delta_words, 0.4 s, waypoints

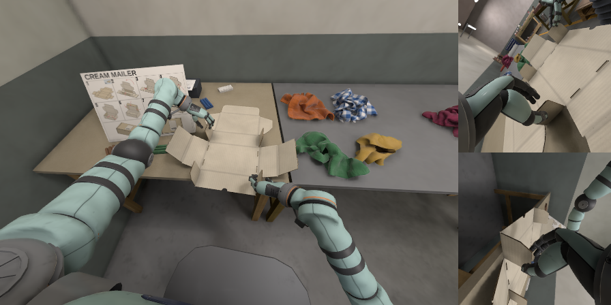R 99 480 244, 3 64 77, -99 -7 9, 26, tips 12 20 105, 17 59 105, 4 59 105. L -118 470 504, 15 99 6, -97 13 18, 27, tips 13 -20 104, 18 -59 105, 4 -59 105. Base. Head 10 44. Camera 552, -2 80 60, 100 3 0

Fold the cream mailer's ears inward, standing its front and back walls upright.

R left 1 down 12 away 12 tipaway 0 close 14t500508499i500494500m500492500 L right 1 down 20 near 2 tipaway 0 close 15t500493500i500508500m500509500 B500500500
